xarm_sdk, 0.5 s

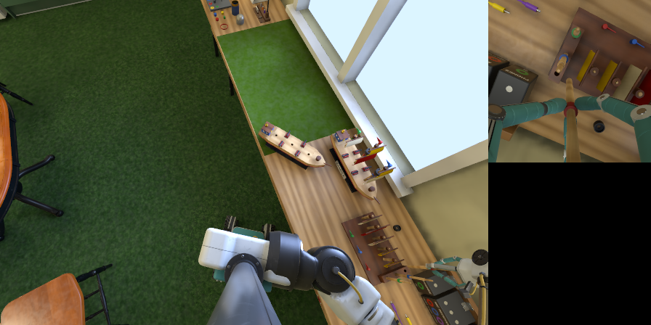R 106 -733 247, 0 0 -100, 90 45 0, 11, tips 0 -10 200, 11 7 201, -11 7 201. Base. Camera 25 -2 1195, 36 8 -93, 21 -98 -1
arm.set_servo_cartesian([105.7, -733.4, 246.5, -179.8, 0.1, 116.4])
arm.set_gripper_position(55)
arm.move_thumb(0.0, -10.5, 200.4)
arm.move_index(11.0, 6.9, 201.0)
arm.move_middle(-10.7, 7.2, 200.9)
base.move(0.0, 0.0, 0.0)

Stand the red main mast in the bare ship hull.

arm.set_servo_cartesian([207.5, -616.1, 294.2, -180.0, -0.3, 123.6])
arm.set_gripper_position(0)
arm.move_thumb(0.0, -1.3, 197.5)
arm.move_index(2.7, 0.6, 198.0)
arm.move_middle(-1.8, 1.6, 197.8)
base.move(-0.1, 0.0, 0.0)
